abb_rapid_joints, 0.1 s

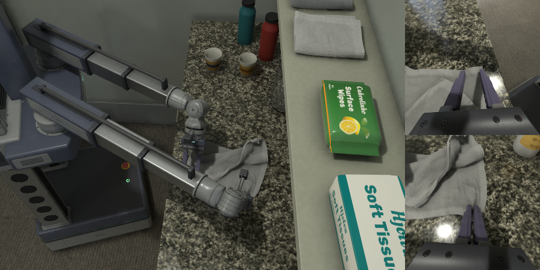R joints 47 166 166 37 -94 85, 642 -600 18, 39 45 -80, 75 -66 0, 4. L joints -46 154 159 38 -77 107, 476 -485 28, -28 -58 -76, -91 42 0, 33. Torso joints 600. Camera 364 -1160 1174, 14 58 -80, 97 -25 -1
T_ROB_R: MoveAbsJ [47.1,165.9,165.9,36.5,-93.6,85.1], vmax, fine, tool0;
T_ROB_R: g_MoveTo 4.3;
T_ROB_L: MoveAbsJ [-46.3,153.6,158.7,38.4,-76.6,106.6], vmax, fine, tool0;
T_ROB_L: g_MoveTo 33.0;
Set_torso [600.3];

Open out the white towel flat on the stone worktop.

T_ROB_R: MoveAbsJ [47.1,166.1,166.1,36.5,-93.6,85.1], vmax, fine, tool0;
T_ROB_R: g_MoveTo 4.7;
T_ROB_L: MoveAbsJ [-46.7,154.0,159.2,37.1,-76.5,106.9], vmax, fine, tool0;
